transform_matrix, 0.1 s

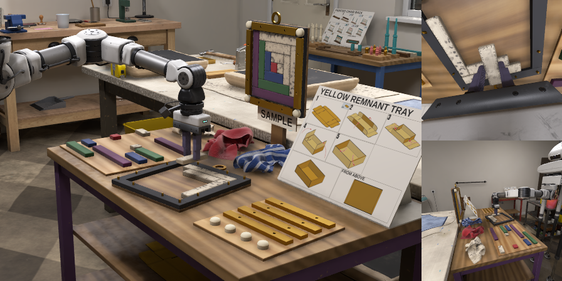R 727 -231 85, 0 -1 -100, -14 99 -1, 31. Base. Camera -234 -1726 642, 54 79 -28, 83 -57 0
matrix: -0.990 -0.144 -0.002 0.727 -0.144 0.990 -0.006 -0.231 0.003 -0.006 -1.000 0.085; gripper: 0.031
base: 0.000 0.000 0.000

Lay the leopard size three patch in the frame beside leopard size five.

matrix: -0.983 -0.186 -0.003 0.723 -0.186 0.983 -0.005 -0.273 0.004 -0.005 -1.000 0.076; gripper: 0.000
